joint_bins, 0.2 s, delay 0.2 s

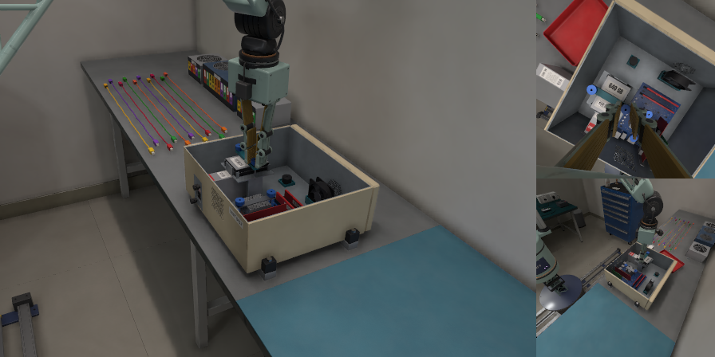R joints -32 46 87 0 46 -170, 774 466 964, 1 1 -100, 38 -92 0, 21. Torso joints 149. Base. Camera 283 -414 1512, 44 73 -52, 87 -49 5

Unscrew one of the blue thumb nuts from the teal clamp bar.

128 129 126 129 131 189 52 128 128 128 128
